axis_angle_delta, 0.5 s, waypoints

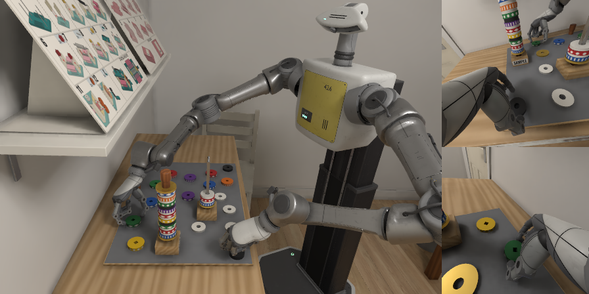R 802 -42 884, -14 32 -94, 95 30 -4, 35, tips 14 15 126, 16 85 127, 7 47 80, -11 43 71. L 530 211 902, -8 -34 -94, -99 13 4, 39, tips 13 -13 128, 16 -89 129, 7 -47 80, -11 -44 71. Base. Camera 882 816 1569, -38 -82 -44, -92 40 5

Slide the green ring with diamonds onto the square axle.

right position: 0.1 0.0 -1.1; rotation: -0.37 -0.93 -0.09 0.1; gripper: 2.9; thumb: 0.0 0.4 0.0; index: 0.1 -0.6 -0.3; middle: 0.0 0.0 -0.1; ring: 0.0 0.0 -0.1
left position: 0.0 0.0 0.0; gripper: 3.9; thumb: 0.0 0.1 0.0; index: 0.0 0.0 0.0; middle: 0.0 0.0 0.0; ring: 0.0 0.0 0.0
base: 0.0 0.0 0.0
